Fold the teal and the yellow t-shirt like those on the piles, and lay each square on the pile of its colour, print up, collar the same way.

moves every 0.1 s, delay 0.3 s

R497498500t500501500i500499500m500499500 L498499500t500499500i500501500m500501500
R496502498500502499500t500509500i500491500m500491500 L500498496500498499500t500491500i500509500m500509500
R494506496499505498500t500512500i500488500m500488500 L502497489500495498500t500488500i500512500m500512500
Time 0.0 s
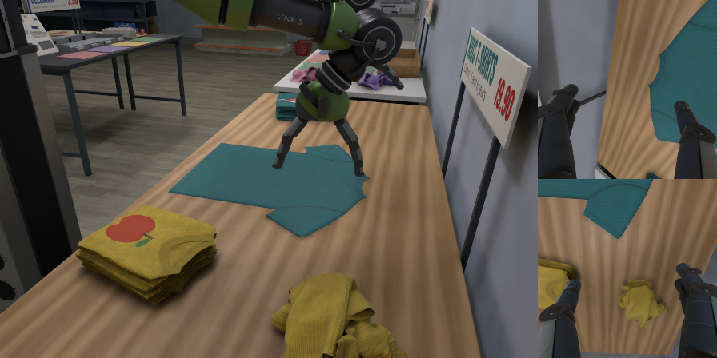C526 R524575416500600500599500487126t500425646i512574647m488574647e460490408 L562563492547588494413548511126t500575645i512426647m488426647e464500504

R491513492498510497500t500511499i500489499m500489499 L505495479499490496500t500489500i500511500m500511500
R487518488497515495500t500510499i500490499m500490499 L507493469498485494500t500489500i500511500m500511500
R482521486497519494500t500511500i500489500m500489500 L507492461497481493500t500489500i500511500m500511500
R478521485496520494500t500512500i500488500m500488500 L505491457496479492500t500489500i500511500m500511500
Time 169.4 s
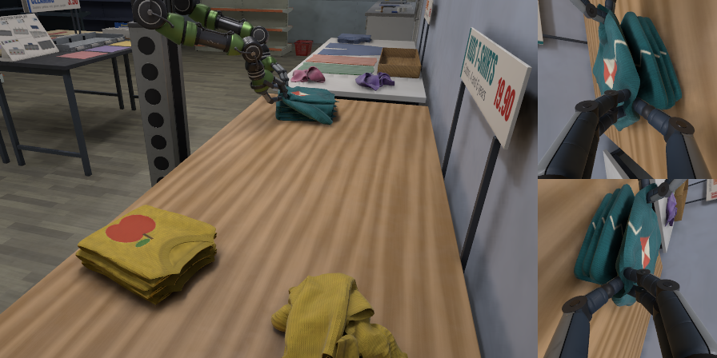C526 R511600631565555552545416531000t500488644i512503646m488500646e406522585 L513600671559555441459584536000t500514644i512497647m488498645e409521709

R498501499
hold
hold
R499499499t500530482i500476485m500475484
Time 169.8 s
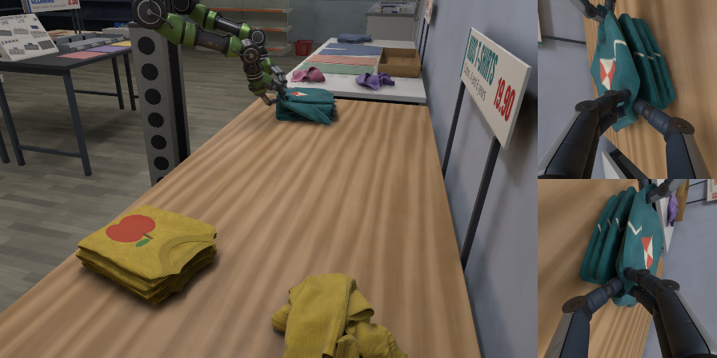C526 R510601631565555552545416531000t500488644i512503646m488500646e406522584 L512601671559555441459584536000t500514644i512497647m488498645e409521709

Rt500523487i500484489m500484489 L499499501t500477488i500517489m500515491
R499498499t500507497i500501497m500503497 L499498501t500493497i500499497m500497498
R499497499t500492501i500515500m500518500 L499497501t500506501i500485500m500483501
R498497499t500489502i500516501m500520501 L499497501t500509502i500483500m500481501
R498497499t500487502i500515501m500519501 L498496501t500511503i500484501m500483502
R497497498t500494501i500507500m500508500 L498496501t500505501i500492501m500492501
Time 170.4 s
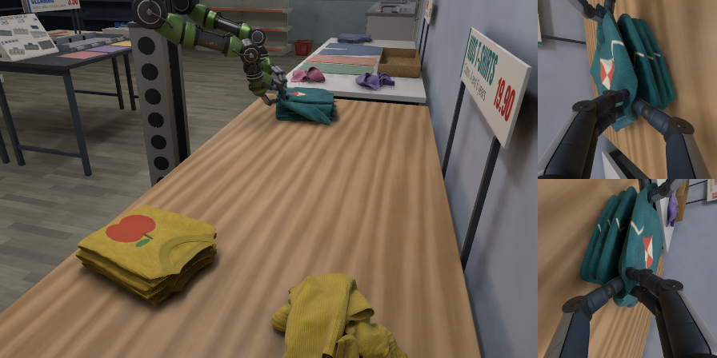C526 R510601631565555552545416531003t500488644i512509646m488506645e406522584 L512601671559555441459583537005t500513643i512491646m488492645e409521709

R497497497t500499500i500502500m500502500 L497497502i500498500m500498500
R494497496t500501500i500499500m500499500 L495497504i500501500m500501500
R492497495 L493498507
R490497492 L491497510
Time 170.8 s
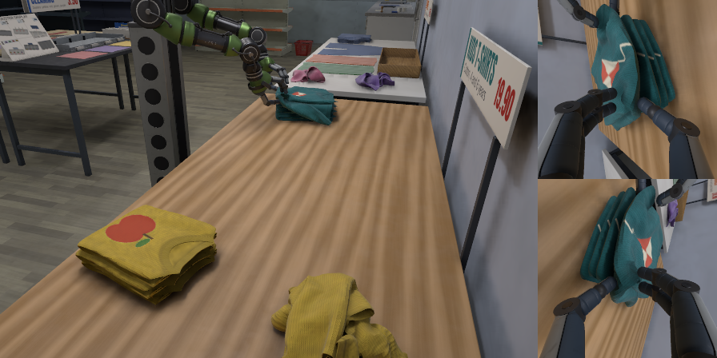C526 R509600630565555552545417531028t500477645i512522646m488522646e405521584 L512600672559555441459583537028t500523646i512478647m488478647e408521709

R488496490 L489496512
R485495488 L487495514
R483493487 L485493515
R482491486 L483491516
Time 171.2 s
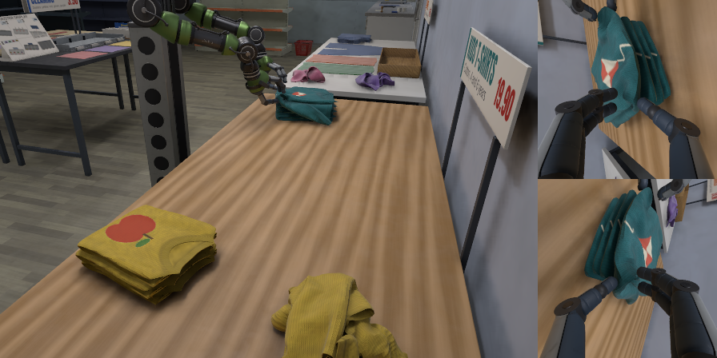C526 R507599628565555552545417531027t500478645i512521647m488521646e401520585 L509599675559555441459583537027t500522645i512479646m488479647e405519707

R482488486 L484488516
R484485487 L485485515
R486483489 L488483513
R489484491 L491484510
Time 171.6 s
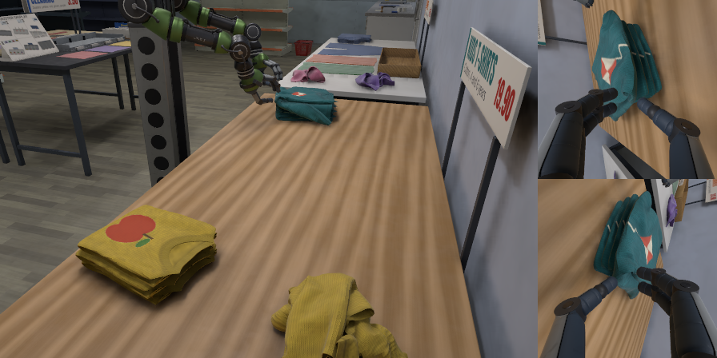C526 R501596623565555552545417532027t500478645i512521647m488521646e395517587 L504596680559555441459583537027t500522645i512479646m488479647e400517702

R493486494 L494486507
R496490497 L497490504
hold
hold
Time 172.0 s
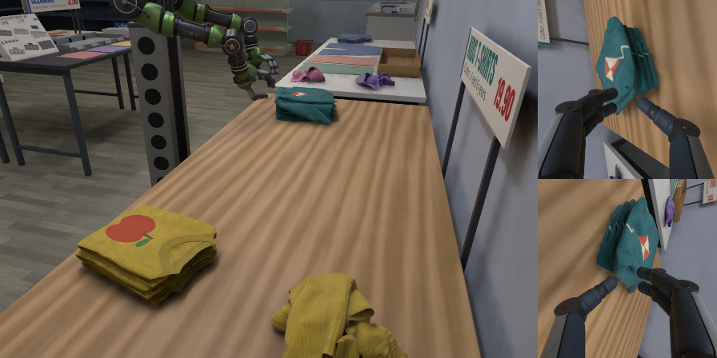C526 R497591620565555552545417531027t500478645i512521647m488521646e389514590 L501591683559555441459583537027t500522645i512479646m488479647e396514696

L500500500
hold
hold
hold
hold
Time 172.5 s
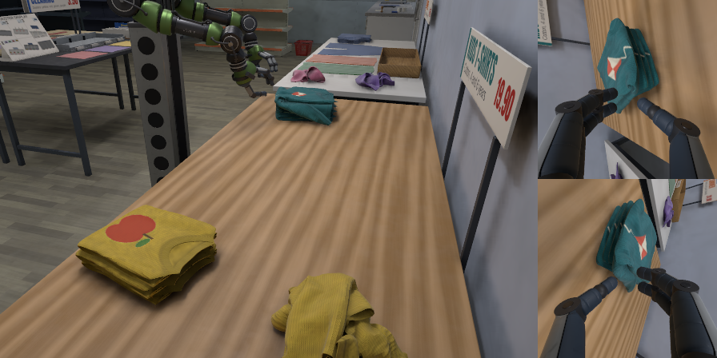C526 R496590620565555552545417531027t500478645i512521647m488521646e388513590 L500590684559555441459583537027t500522645i512479646m488479647e395514695

R501501500 L501501500
hold
hold
R501500500
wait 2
R504500498502502502500t500493500i500507500m500507500 L505500501498498502500t500507500i500493500m500493500
R509500496504504505500 L509500502497496505500
R515500493507508508500 L516499504494492509500
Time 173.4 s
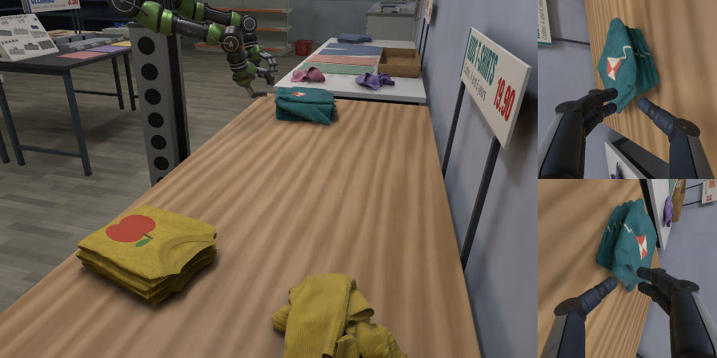C526 R497590620565555552545417531027t500478645i512521647m488521646e388514591 L500590684559555441459583537027t500522645i512479646m488479647e396514695

R521500491510511511500m500502500 L521499505492489513500i500498500m500498500
R523500490511513513500 L525499506491487515500
R525499490511514514500 L526499505491486516500
R525499490511514515500 L525499505491486516500
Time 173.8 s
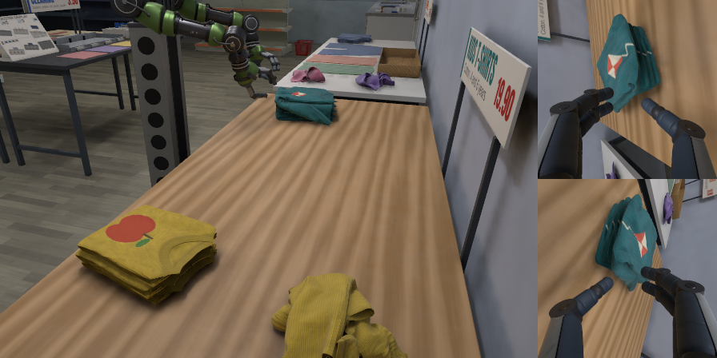C526 R500590618565556551551418525040t500471645i512527647m488528646e393516595 L503590684559556442452582531040t500529646i512472647m488472647e401517695

R524500491511514515500 L525498504491486516500
R524500491511514514500 L524499504491486515500
R523500492510515514500 L524499504491486515500
R523500492510515514500 L524499503492485515500
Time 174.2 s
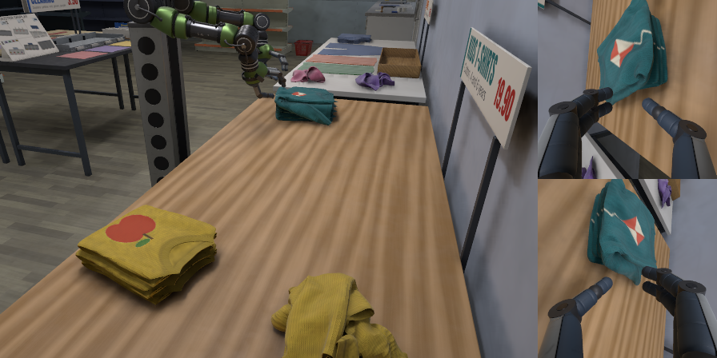C526 R508590615563560549566425506040t500471645i512528647m488528646e403521598 L512590686558560445435574513040t500529646i512472647m488472647e411522697

R523500493510515514500 L524499503492485515500
R523500494510515514500 L523499501492485515500
R523500495510516513500 L523499501492484515500
R522500496509516513500 L522499500492484515500
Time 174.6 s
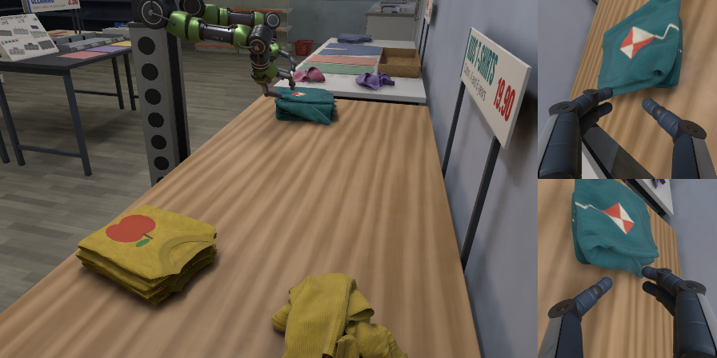C526 R515590612561565545577438485040t500471645i512528647m488528646e413524598 L520589688556565448422563495040t500529646i512472647m488472647e421525699

R522500496509516513500 L522499499493484515500
R522500497509516513500 L521499498493484514500
R522501497509517513500 L521499498493484514500
R521502497508517513500 L521500497493483514500
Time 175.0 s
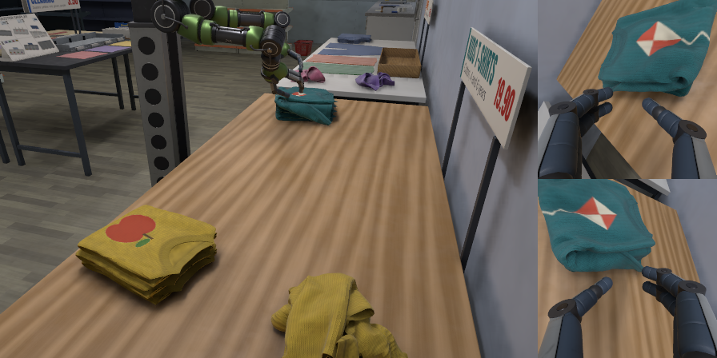C526 R523591611559569542581452465040t500471645i512528647m488528646e423526597 L527589688553570452415547475040t500529646i512472647m488472647e431527701

R521503497508517513500 L522500498494483514500
R521504498508517513500 L521502497494483514500
R521504499508517513500 L520502498495483514500
R520505499507517513500 L520502497495482513500
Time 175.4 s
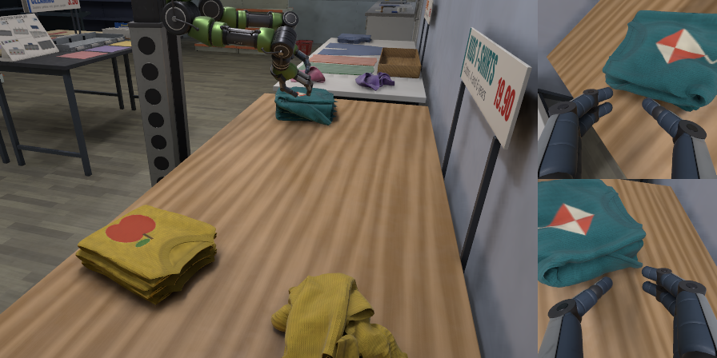C526 R530591610556574538578469446040t500471645i512528647m488528646e431527595 L535590687550574456416531456040t500529646i512472647m488472647e439528703

R520505500506518513500 L521502497495482513500
R520506500506518512500 L520503497495482513500
R520507500506518512500 L520504497496482513500
R520507501506518512500 L520504497496482513500
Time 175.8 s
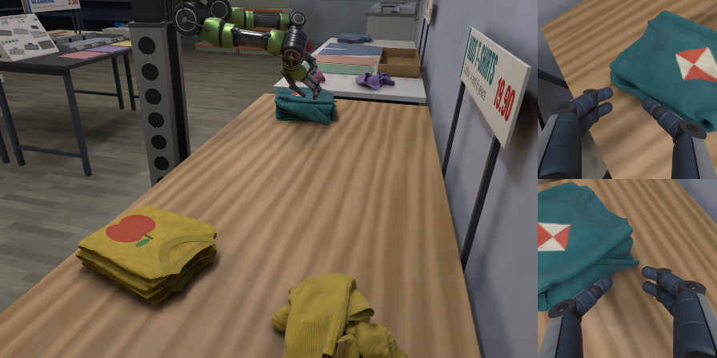C526 R537593609551579534569485430040t500471645i512528647m488528646e439528594 L542591687546580461423515438040t500529646i512472647m488472647e447528705

R520508501505519512500 L520504497497481512500
R520508502505519512500 L520504497497481512500
R520508502504519511500 L518505497497481512500
R516507502503516510500 L516503497498484510500
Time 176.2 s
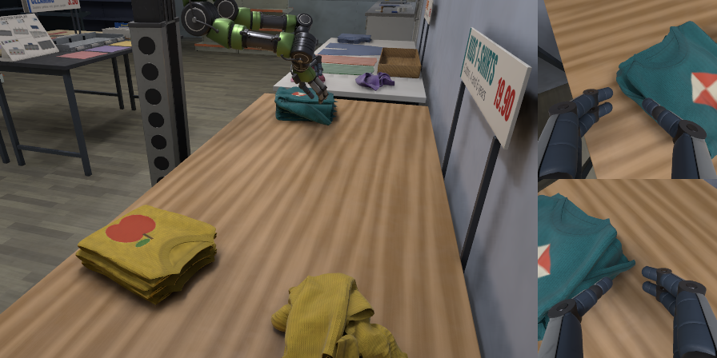C526 R544596609546584529554499416040t500471645i512528647m488528646e447527592 L549592686541584466436500423040t500529646i512472647m488472647e454527706

R512505502502513508500 L512503498498487508500
R507503502 L507501499
R503501501501504502500
hold
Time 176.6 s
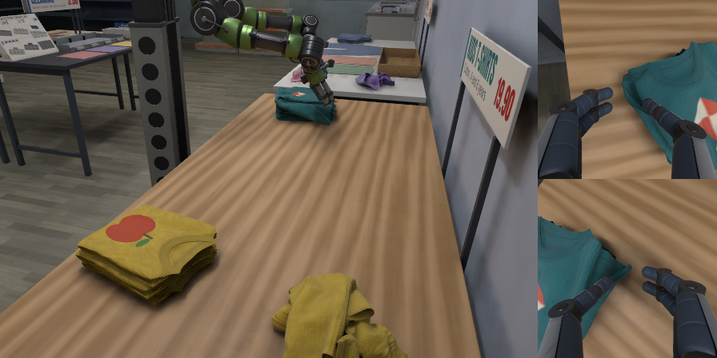C526 R550599610540589524536509407040t500471645i512528647m488528646e453527592 L555594685536589471454491412040t500529646i512472647m488472647e459526706

hold
hold
hold
R499499500
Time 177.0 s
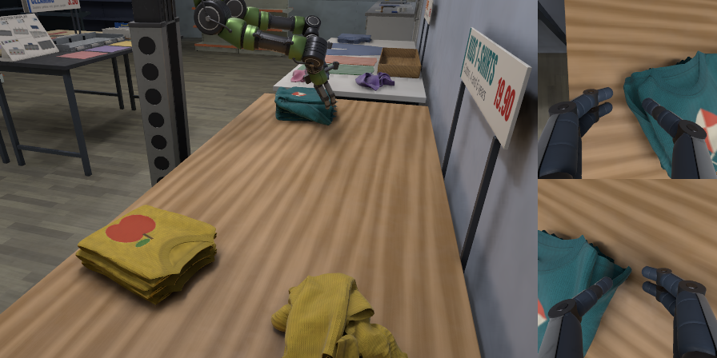C526 R552599610538590523531511405040t500471645i512528647m488528646e454526592 L556594685535589472458489410040t500529646i512472647m488472647e460526706

L499499500
R498499500
hold
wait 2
R500502500501502501500t500504500i500496500m500496500 L500502500499498502500t500496500i500504500m500504500
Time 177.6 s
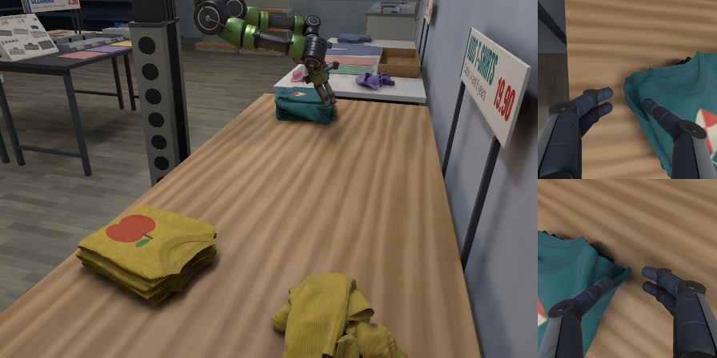C526 R552599610538589523531511405040t500471645i512528647m488528646e454526592 L556594685535589472458489410040t500529646i512472647m488472647e460526706

R500505500502504504500t500505500i500495500m500495500 L502505500498496504500t500495499i500503499m500504499
R501509500504507506500t500505500i500495500 L505509501495493508500t500485495i500512497m500512497
R501513500505509509500t500505500i500495500m500495500 L507512501493491510500t500497499i500502499m500503499
R502515500506510510500t500503499i500497499m500498499 L508515501492490512500t500489497i500509498m500509498
R502516501506511511500t500512496i500491497m500491497 L509516501492490512500t500505503i500497502m500497502
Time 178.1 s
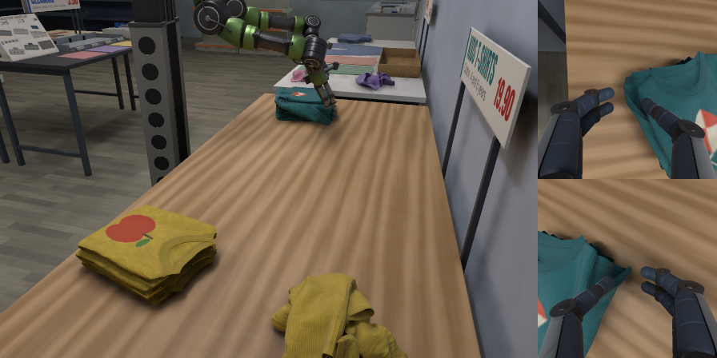C526 R552600610537590523528513405033t500474645i512524647m488524646e455526592 L556595685534590472460487409033t500525645i512475646m488476646e462526707

R502516501506511511500t500503500i500498500m500498500 L509517501492490512500
R502516501506511510500t500508498i500494499m500494499 L508516501492490512500
R501513501505510509500t500499501i500501501m500501501 L507513501493491510500
R500510500504508507500t500495501i500503501m500502501 L505510500495493508500t500501500
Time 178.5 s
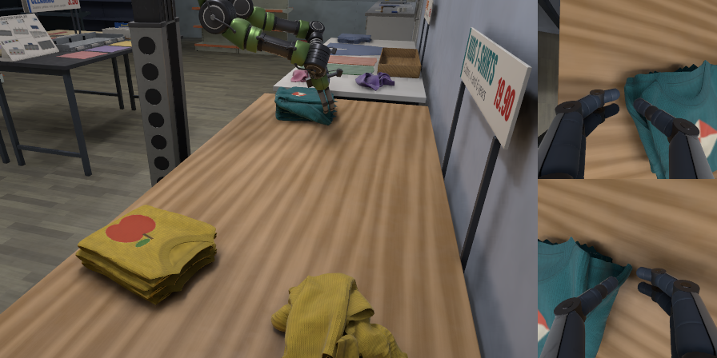C526 R553605610529592525515521404018t500483643i512518645m488518645e460525591 L559600685525591467473474407022t500519644i512480646m488481646e471524708

R500506500t500494502 L503506500497495505500
hold
R499500500 L499500500
hold
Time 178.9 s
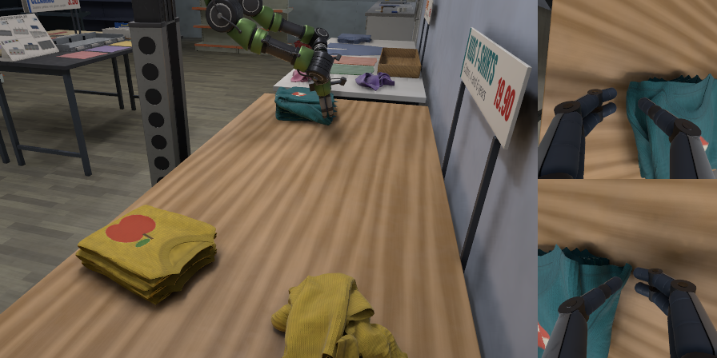C526 R553610610523593527502528404020t500481644i512518646m488518646e464524590 L562605685518591462486464408029t500524646i512477647m488478647e478521710

hold
hold
L499499500
Re500503500 Le499504500
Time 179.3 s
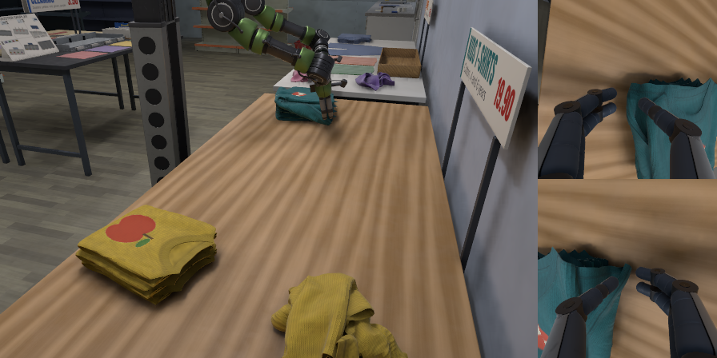C526 R553610610522593528501528404024t500479645i512520646m488519646e465524590 L562605685518591462488463408029t500524646i512477647m488478647e479521710

R499499500e497508501 Le497509499
Re494514501 Le494515499
R499498500e493518501 L499498500e492519499
Re492522501 Le491523499
Re492525501 Le491526498
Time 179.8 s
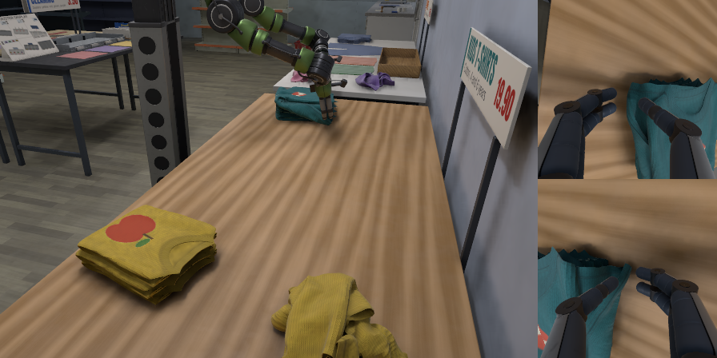C526 R553610610522594528501528404024t500479645i512520646m488519646e464526590 L562605685518591462488464408029t500524646i512477647m488478647e477523710

Re491527502 Le491528498
Re492528501 Le491529499
R499499500e493529501 Le492529499
Re494529501 Le493530499
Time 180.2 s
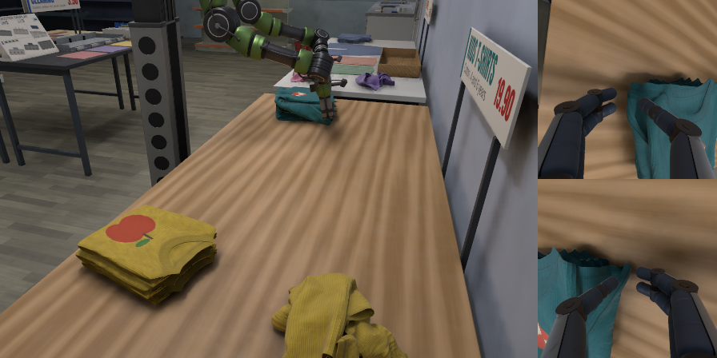C526 R553610610522593528501528404024t500479645i512520646m488519646e460534591 L562605685518591462488464408029t500524646i512477647m488478647e474531709

Re494528501 Le494528499
Re496525501 Le496525499
R499500500e497522500 Le497522500
Re499518500 L499500500e498518500
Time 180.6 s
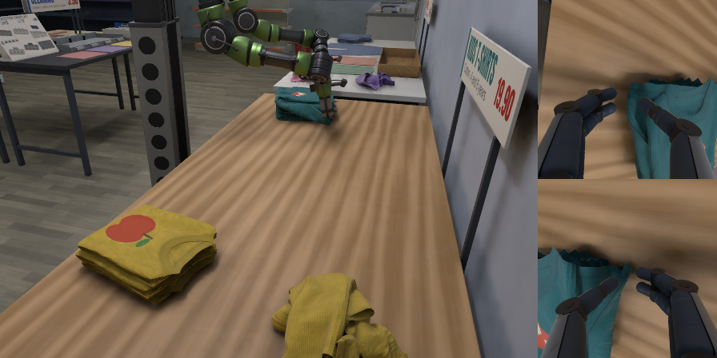C526 R553610610522594528501528404024t500479645i512520646m488519646e458543591 L562605685518591462488464408029t500524646i512477647m488478647e471541709

Le499514500
L499501500
L499500500
hold
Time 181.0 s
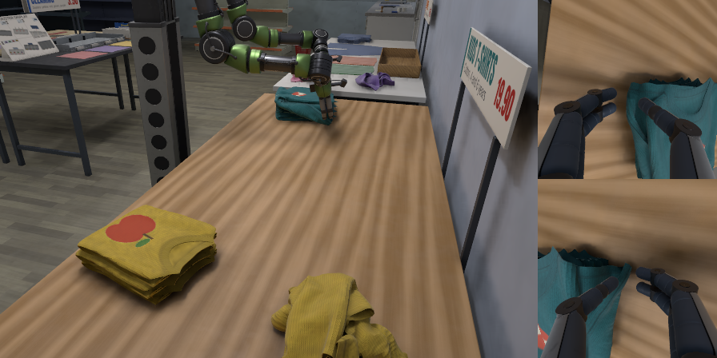C526 R553610610522594528501528404024t500479645i512520646m488519646e456550591 L562605685518591462488464408029t500524646i512477647m488478647e470548709

hold
L499500500498500499500t500505500i500495500m500494500
R500501500 L500500501495499499500t500514500i500486500m500486500
R500502501 L500500501492498499500t500521500i500479500m500478500
R500503501 L500499502489498500500t500517500i500482500
R500503501 L500499502488498500500
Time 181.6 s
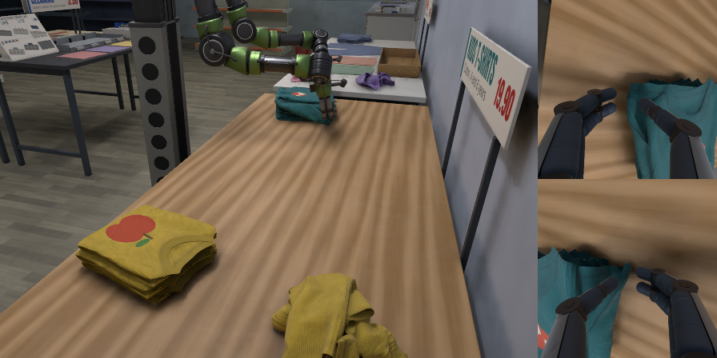C526 R553610610522593528501528404024t500479645i512520646m488519646e456551591 L562605685518590461487463408035t500527646i512475647m488475647e470549709

R500503501 L500500502487497500500
R500503501 L500500501487497499500
R500503501 L500500501487497499500
R500503500 L501500501487497499500
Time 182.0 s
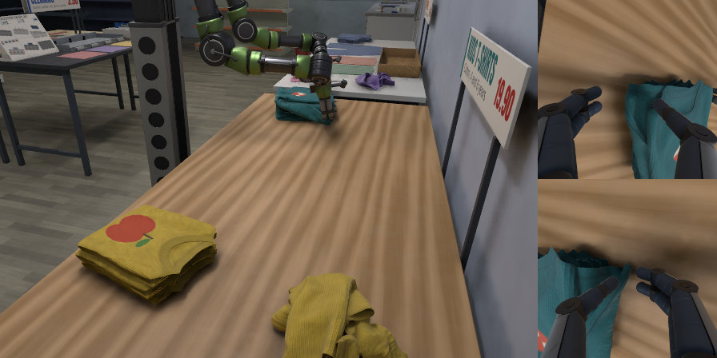C526 R553611611522594528501528404024t500479645i512520646m488519646e457550591 L562605686519585451489452413073t500545646i512455647m488456647e471548710

R500503500 L501501500486497500500
R500504501 L500501499486497500500
R500504501 L500502498486497500500
R500504501 L500503497487497500500
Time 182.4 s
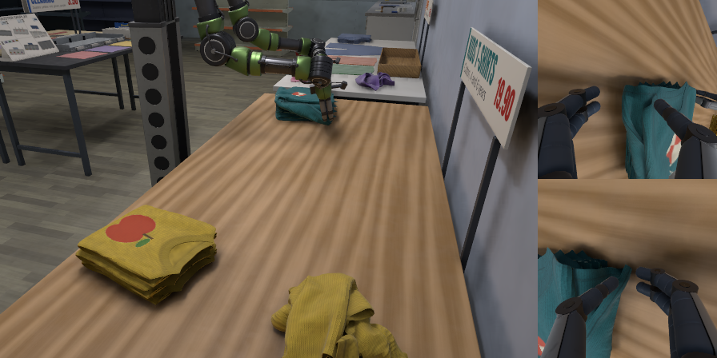C526 R554613611522593528501528404024t500479645i512520646m488519646e457550591 L563605686522577440492440421074t500546646i512455647m488455647e472548712

R500504501 L500504496487497501500
R501505501 L499506493488497502500
R501506501 L499507491489497502500
R501506501 L500508489491497501500
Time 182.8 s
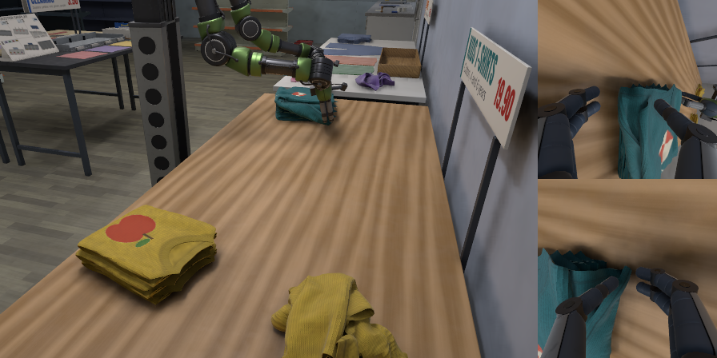C526 R554614611522594528501528404024t500479645i512520646m488519646e458550591 L563606685524566429494428431074t500546646i512455647m488455647e475546714

R500506501 L500509488494498501500
R500505501 L500508487
R500505501 L500507486
R500504501 L499505485
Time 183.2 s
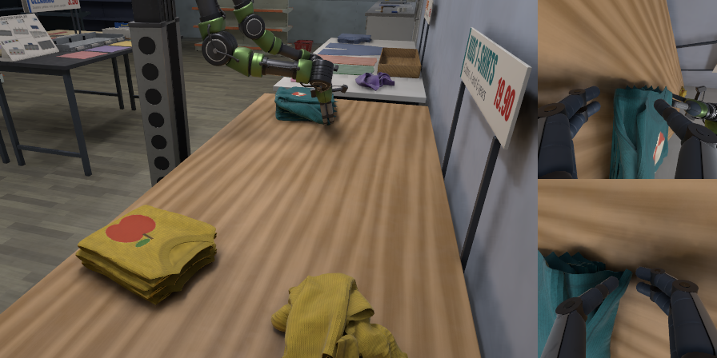C526 R555616612522593528501528404024t500479645i512520646m488519646e459550591 L563608682525558422498420440074t500546646i512455647m488455647e479545715

R500504501500501500500 L499503484
R500503500 L499501484
R500503500 L498500484
R500502500 L498499486
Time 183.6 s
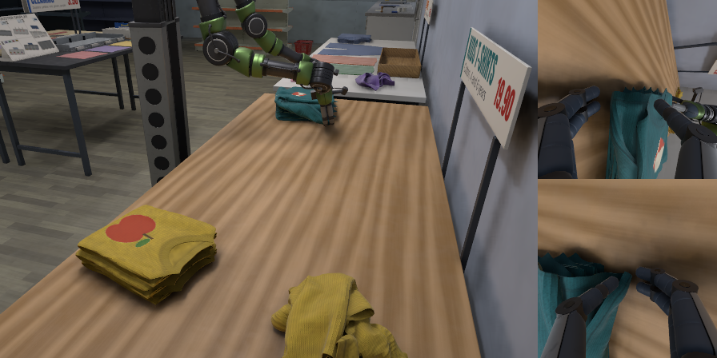C526 R555618612522594528501528404024t500479645i512520646m488519646e459550591 L564611677525556421499419441074t500546646i512455647m488455647e481544714

L498499489
R499501501
Rm500501501
hold
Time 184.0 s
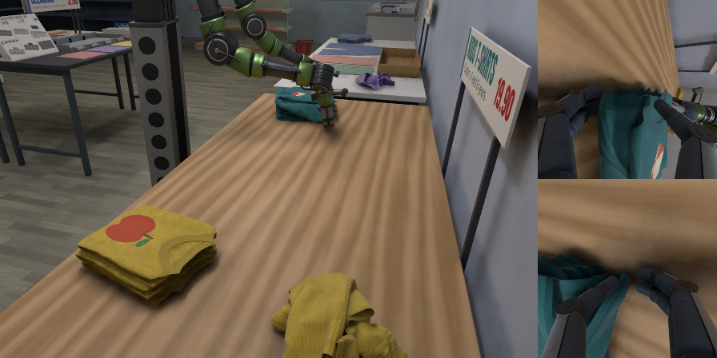C526 R555619612522594528500528404023t500479645i512520646m488519646e460550591 L563611672525557422499419441074t500546646i512455647m488455647e480545712

Rm500502501
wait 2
Rt500505500i500496500m500497501 L499497500t500495500i500505500m500499500
R499501501 L499496501
R498501502t500505500i500496500m500496500 L499495502
Rt500505500i500495500m500496500 L499495503t500495500i500505500
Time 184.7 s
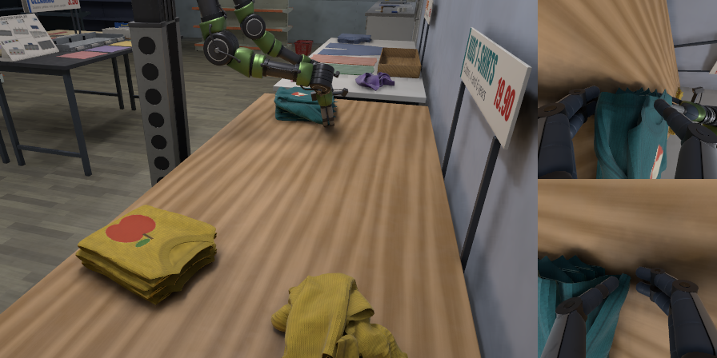C526 R555619612522594527500528404023t500479645i512520646m488519646e460550591 L563611671525557422498419441075t500546646i512455647m488454647e479545711

R498500502t500505500m500496500 L499494503t500495500i500505500
R498499502t500505500i500495500m500497501 L499494503t500495500i500505500
R499499502t500505500i500495500m500496500 L499494503t500495500i500505500
R499499502t500505500i500495500m500496500 L499495504t500495500i500505500
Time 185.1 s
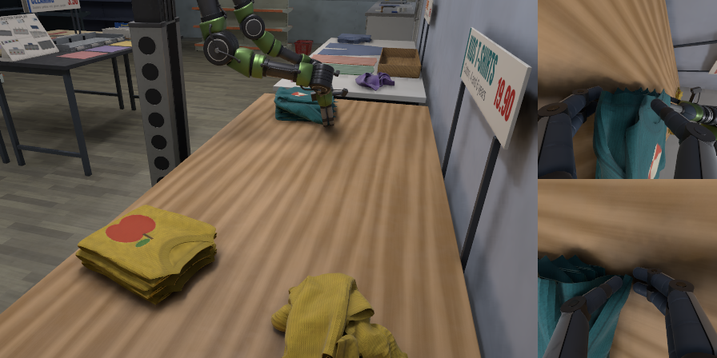C526 R555619613522594527500528404011t500486645i512515646m488513646e460550591 L564610672525557422499419441066t500540646i512461647m488453647e478546712

Rt500505500i500495500m500495500 L499495505t500495500i500505500
Rt500505500i500495500m500496500 L500495506t500495500i500505500
Rt500505500i500495500m500495500 L500495506t500494500i500506500
Rt500505500i500495500m500495500 L499495506t500494500i500506500
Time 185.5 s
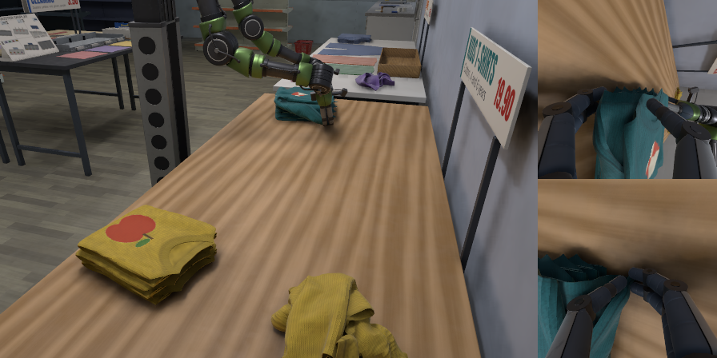C526 R555619614522594527500528404000t500492645i512509647m488509646e459550591 L563608673525557421499419441057t500534646i512466647m488453647e477546712

Ri500495500m500494500 L499496506t500494500i500506500
Ri500495500m500492499 L499497506t500494500i500506500
Rt500513494i500491496m500489495 L499497505t500494500i500506500
Rt500521489i500486493m500483492 L500497505t500494500i500506500
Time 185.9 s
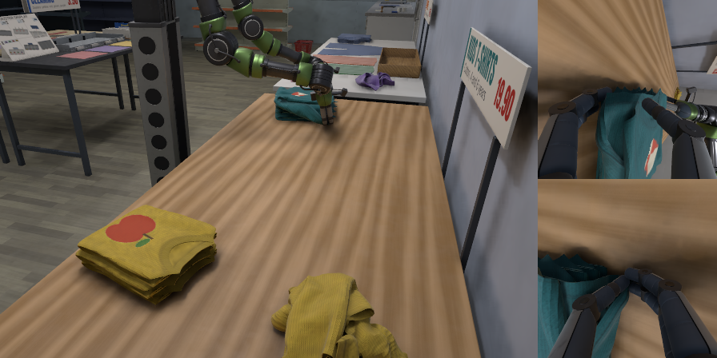C526 R555619614522594528500528404000t500494647i512505647m488508648e459550591 L564607675525557422499419441047t500527646i512473647m488453647e477546712

L500498505t500494500i500506500
L500499505t500494500i500506500
L499500505t500494500i500506500
L499500505t500494500i500506500
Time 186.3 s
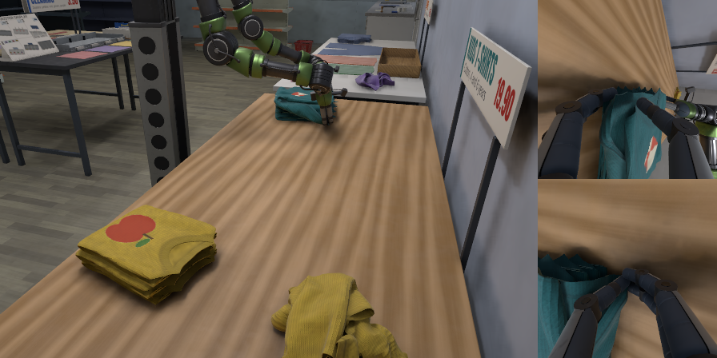C526 R555619614522594527500528404000t500496647i512501647m488506648e459550591 L564606677525557421499419441036t500520646i512480647m488453647e477546713

L499500504t500494500i500506500
L499500504t500494500i500506500
L499501503t500494500i500506500
L499501503t500494500i500506500
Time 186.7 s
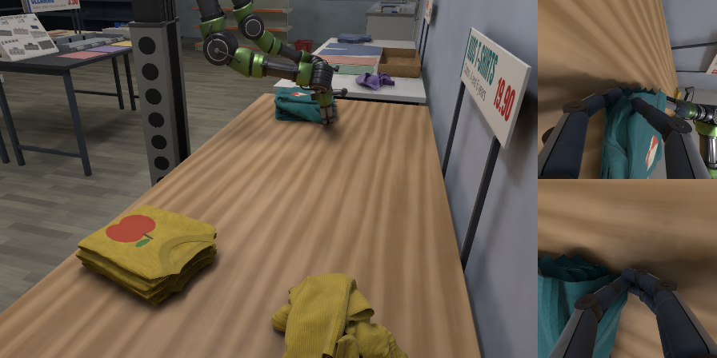C526 R555619614522594528500528404000t500496647i512501647m488506648e459550591 L564606679525556421499419441026t500512646i512487647m488453647e478546713

L499502503t500494500i500507500
Lt500494499i500508499
Lt500492496i500508497m500505500
Lt500479488i500518491m500517499
